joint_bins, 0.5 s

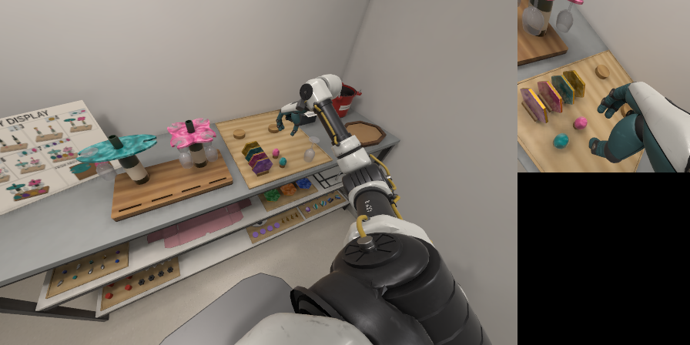R joints 35 55 88 62 -85 -12, 523 -513 202, 0 0 -100, 98 21 0, 40, tips 15 19 124, 24 74 125, 6 74 125, -10 40 66, -22 39 59. Torso joints 323. Base. Head -35 45. Camera 84 -52 622, 54 -40 -74, -57 -82 3

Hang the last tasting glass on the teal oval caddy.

132 151 68 155 144 75 106 128 128 128 128 128 128 128 128 128 128 128 128 128 128 128 128 128 128 128 128 128
